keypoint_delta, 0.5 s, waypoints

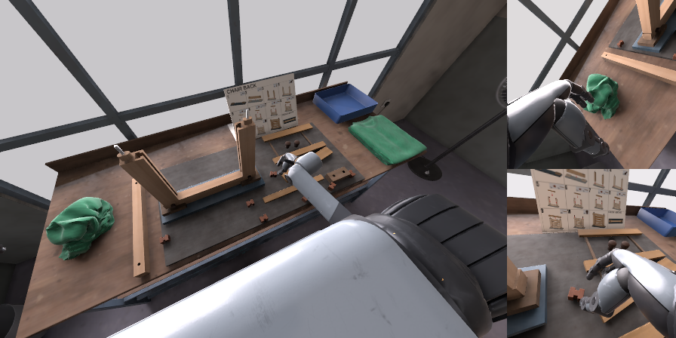R 128 668 469, -42 91 0, 22 10 97, 20, tips 17 21 123, 26 72 124, 6 43 75, -13 40 66. L -655 459 31, -11 97 -20, 13 -19 -97, 80, tips 17 1 123, 28 -94 125, 6 -95 125, -17 -95 121. Base. Head -24 55. Camera 742, 0 82 57, 100 0 0

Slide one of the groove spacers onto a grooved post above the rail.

R493543500500501506500500497t500500500i500500500m500500500r500499500 L500500500501499495500501504t500500500i500500500m500500500r500500500
